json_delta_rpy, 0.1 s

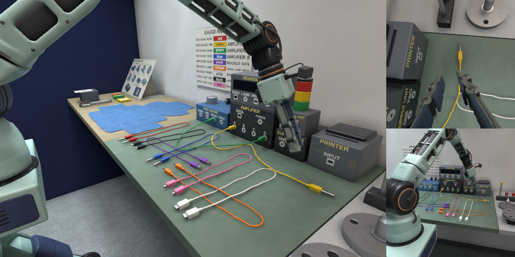R 663 -244 108, 15 -37 -92, -93 -37 -1, 28. Base. Camera 131 -537 355, 54 77 -35, 81 -58 -3

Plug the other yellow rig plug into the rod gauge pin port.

{"arm": {"position": {"x": -1.7, "y": -14.7, "z": -11.4}, "rotation": {"roll": -0.2, "pitch": 0.0, "yaw": -2.9}}}
